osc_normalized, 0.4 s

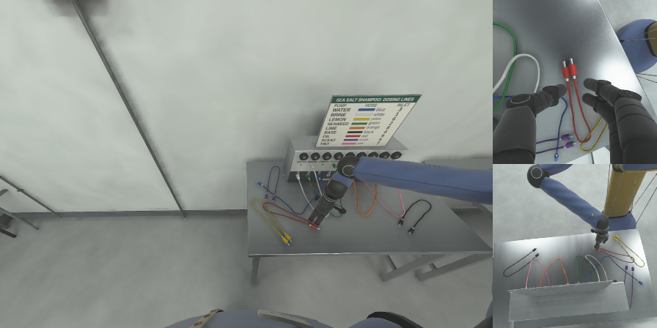R 571 -376 955, 2 5 -100, -75 66 2, 28, tips 0 -26 176, 15 25 178, -15 25 178. Base. Camera 139 -10 1748, 73 -1 -68, -1 -100 -1

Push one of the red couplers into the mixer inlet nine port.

[-0.019, -0.037, -0.152, -0.085, 0.038, 0.127, 0.62, 0.000, 0.000, 0.000, 0.000, 0.000, 0.000, 0.000, 0.000, 0.000, 0.000, 0.000, 0.000]
